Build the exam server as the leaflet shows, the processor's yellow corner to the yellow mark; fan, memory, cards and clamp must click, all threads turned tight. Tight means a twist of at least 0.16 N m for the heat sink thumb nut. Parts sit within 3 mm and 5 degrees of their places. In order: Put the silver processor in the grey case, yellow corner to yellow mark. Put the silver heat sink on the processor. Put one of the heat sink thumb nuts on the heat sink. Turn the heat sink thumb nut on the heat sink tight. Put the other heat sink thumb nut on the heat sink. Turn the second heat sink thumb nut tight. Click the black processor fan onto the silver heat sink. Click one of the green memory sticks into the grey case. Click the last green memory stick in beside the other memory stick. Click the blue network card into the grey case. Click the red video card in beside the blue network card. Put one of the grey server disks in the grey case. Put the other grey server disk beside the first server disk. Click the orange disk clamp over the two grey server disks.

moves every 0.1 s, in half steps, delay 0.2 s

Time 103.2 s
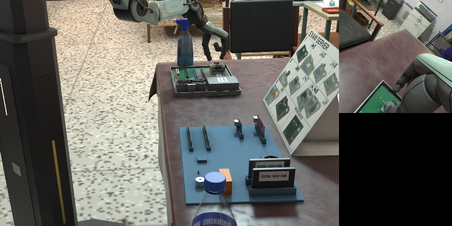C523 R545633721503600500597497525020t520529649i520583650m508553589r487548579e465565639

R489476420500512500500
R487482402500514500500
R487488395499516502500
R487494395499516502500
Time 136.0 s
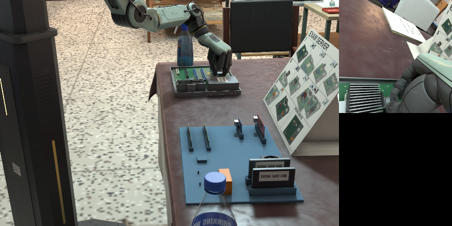C523 R547640687503600499583497445006t519537648i521571650m508554576r487552567e465568634

R502500501499510502500
R502500501499518502500
R502500501500514500500
hold
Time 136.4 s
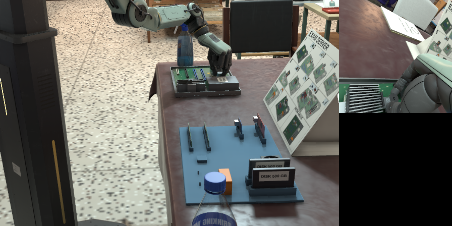C523 R547640687502600498581497441006t519537648i521571650m508554576r487552567e466565637

hold
Rt507530489i505472488
Rt502511497i501490497
Rt500499500i500501500
hold
R500500500t501500500
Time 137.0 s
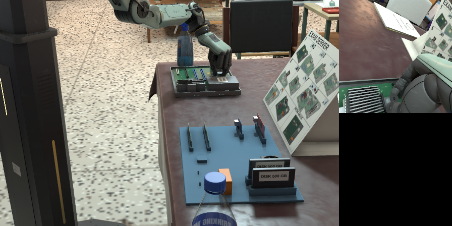C523 R547640687503600498578497438009t518536648i521573650m508554576r487552567e467565638

R500500500499498502500t501500500i500500499
R500500500499484502500t501498500i499502500
R500500500500470500500t501496500i499506500m500499503r500499503
R498500499501464498500t501497500i499506500m500498505r500499506
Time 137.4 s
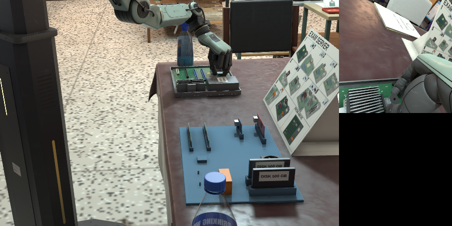C523 R547639687502600498580497439011t518534648i521574650m508554576r487552567e466566637

R498500499500462500500t501499500m500499509r500499506
R500502500500462500500t501501500i500501500r500499507
R500502500503462499500m500501505r500499506
R500500500503462499500r500498505
